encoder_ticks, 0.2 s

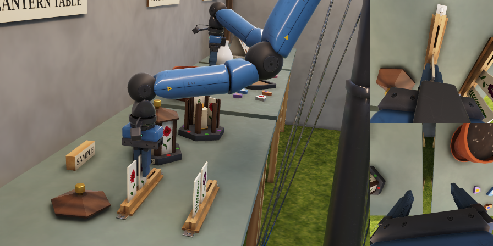R joints 40 11 103 0 -111 135, 408 -490 215, 5 -4 -100, 9 -99 5, 94. L joints 20 19 65 0 -85 -118, 517 375 67, -1 0 -100, -99 14 1, 7. Torso joints 845. Base. Camera 279 1402 538, 12 -94 -30, -99 -14 4
2502,2177,3221,2049,791,3582,94,2275,2265,2792,2047,1084,708,7,845,0,0,2048

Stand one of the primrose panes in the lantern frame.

2502,2177,3220,2049,791,3582,94,2275,2263,2803,2047,1074,709,0,845,0,0,2048
